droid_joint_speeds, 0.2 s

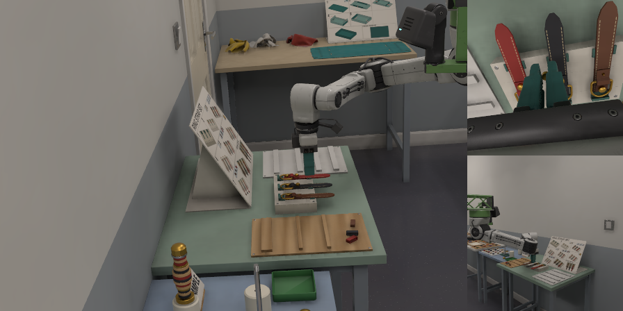R joints 47 76 -94 122 76 -95 63, 783 55 70, 0 0 -100, -22 98 0, 10. Torso joints 356. Base. Camera 489 1775 805, 27 -89 -36, -96 -26 -9

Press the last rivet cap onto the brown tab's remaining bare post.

[-0.56, -0.03, 0.08, -0.22, -0.01, -0.03, 0.33, 1.00, 0.000, 0.000, 0.000, 0.00]
